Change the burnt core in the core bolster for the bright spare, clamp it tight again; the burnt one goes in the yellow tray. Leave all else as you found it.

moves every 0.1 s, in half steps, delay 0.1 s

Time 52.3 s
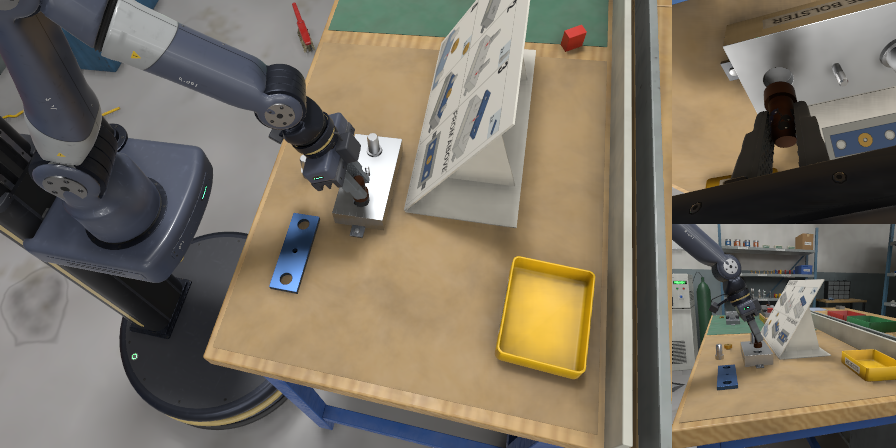C559 R485682371539592492519500598020e398572378

R552480410500506500500
R564498397500506500500
R570502402498508500500
R575502407498508498500
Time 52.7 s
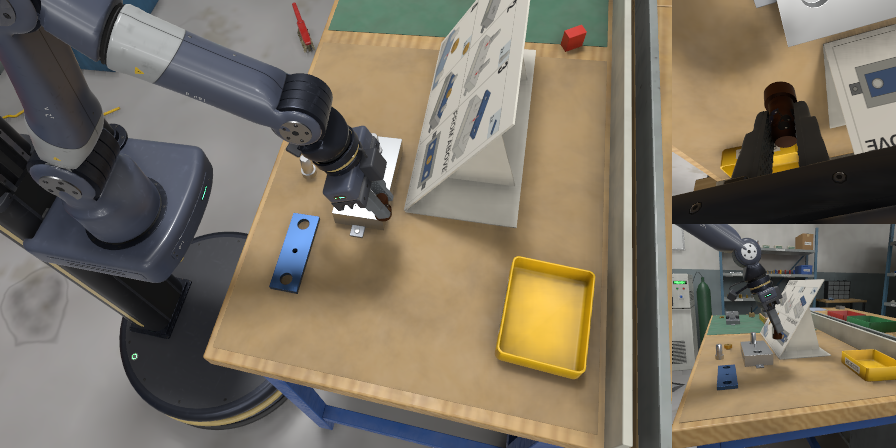C559 R500678349539592491524500597020e408577370

R582504413498506498500
R591504418500506500500
R596504427500506500500
R601504434498506498500
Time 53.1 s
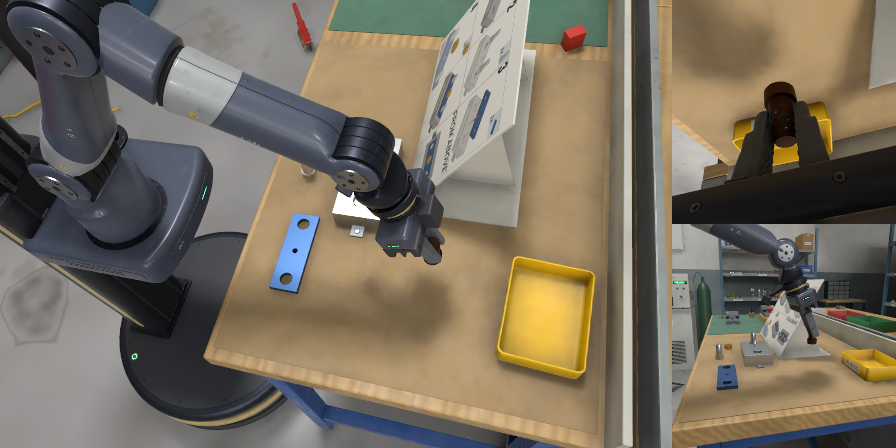C559 R520679332538592489528500596020e425589361

R601506444498504498500
R597506454498504498500
R594510461498504498500
R567520475498504498500
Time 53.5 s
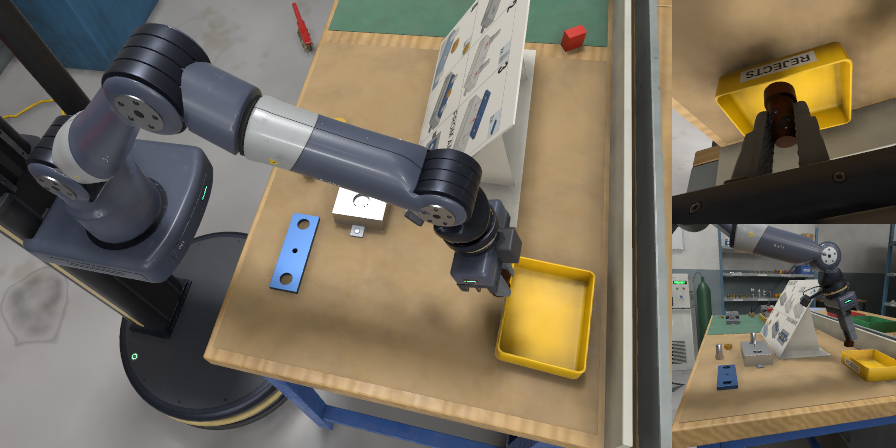C559 R539681322538592488531500595020e441609354

R539536488
R513526496500500498500
R502510500
hold
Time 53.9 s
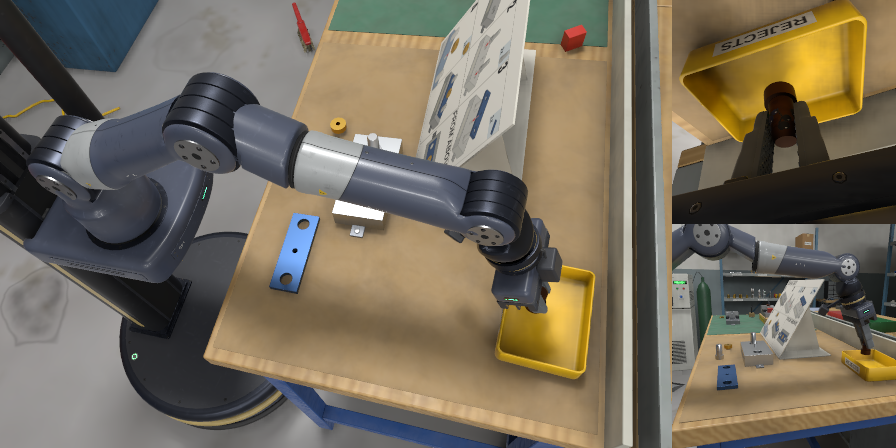C559 R547687319538592487532500595020e445617353

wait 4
R498496500
hold
hold
R498520500
